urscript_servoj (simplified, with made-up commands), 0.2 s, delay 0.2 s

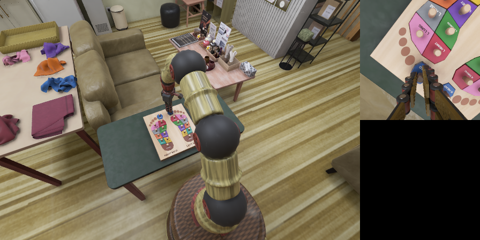R joints 12 37 31 71 0 40 -51, 680 -138 71, 0 0 -100, -62 78 0, 10. Torso joints 287. Base. Camera 42 154 967, 48 -28 -83, -50 -87 0
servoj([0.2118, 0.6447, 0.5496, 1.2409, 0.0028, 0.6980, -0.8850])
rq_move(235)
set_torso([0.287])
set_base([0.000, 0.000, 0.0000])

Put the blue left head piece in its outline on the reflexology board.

servoj([0.2111, 0.6587, 0.5525, 1.2337, 0.0030, 0.6883, -0.8843])
rq_move(242)
set_base([0.000, 0.000, 0.0001])
